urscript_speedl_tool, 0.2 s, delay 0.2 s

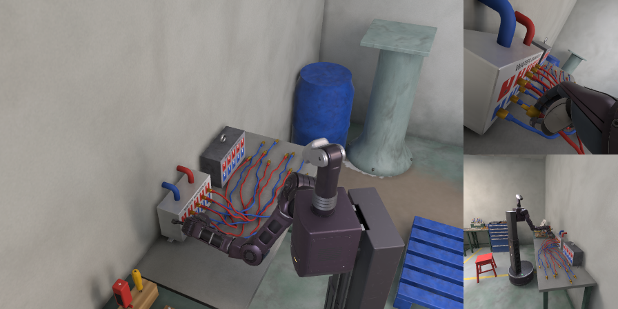R -177 1395 1279, -15 95 26, 46 -17 87, 12, tips 14 26 104, 19 52 105, 6 50 105, -9 36 47, -18 35 43. Base. Camera 1508, -2 62 78, 100 3 0

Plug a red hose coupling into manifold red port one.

speedl(in_tool([0.015, -0.001, 0.003, 0.00, 0.00, 0.00]), a=5)
rq_move(255)
set_thumb([0.002, 0.012, -0.005])
set_index([0.000, 0.000, 0.000])
set_middle([0.000, 0.000, 0.000])
set_ring([0.000, 0.000, 0.000])
set_little([0.000, 0.000, 0.000])
set_base([0.000, 0.000, 0.00])
